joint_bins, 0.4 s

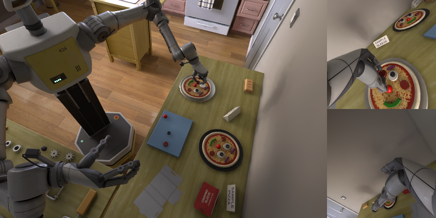R joints 56 40 -21 83 -84 46 -128, 708 -38 1345, -10 98 -17, 99 10 2, 104, tips 9 -10 133, 25 112 135, 7 113 135, -11 113 131. L joints -17 86 -11 106 48 -33 48, 488 646 934, 2 0 -100, -97 -24 -2, 12, tips 16 -31 122, 18 -71 123, 7 -47 77, -11 -44 68. Torso joints 801. Camera 917 -65 1831, -40 37 -84, 67 74 0

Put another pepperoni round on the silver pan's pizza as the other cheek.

128 128 128 128 128 128 128 255 128 128 128 128 128 128 128 128 128 128 128 128 117 120 127 97 135 150 117 25 128 128 128 128 128 128 128 128 128 128 128 128 128
